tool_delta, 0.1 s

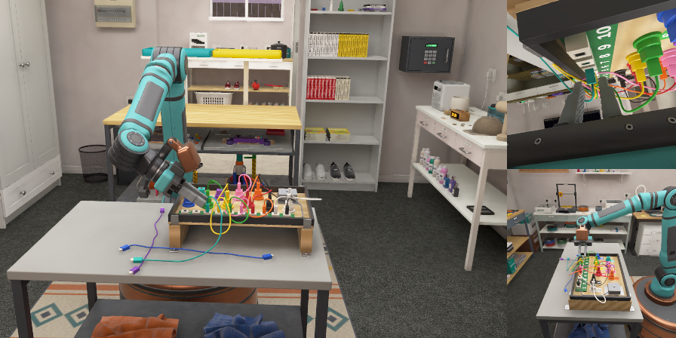R -127 446 1184, 82 58 -2, 3 0 100, 22. Camera 568, 1 29 96, 100 -2 0

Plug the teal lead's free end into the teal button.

R475492462499514498500
